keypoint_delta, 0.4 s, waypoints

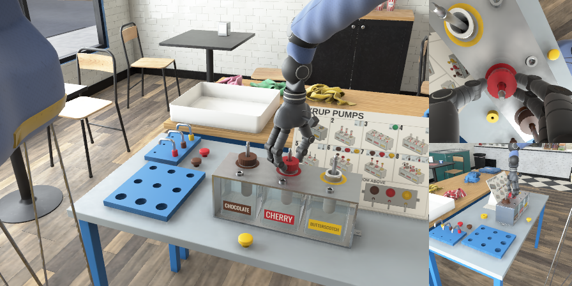R 206 542 992, 0 100 -1, -86 0 -51, 46, tips 0 -34 176, 15 35 178, -15 34 177. Base. Camera 727, -1 44 90, 100 2 0

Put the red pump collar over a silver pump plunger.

R500501499495499453509500545t500519495i500484496m500486497 B500500500
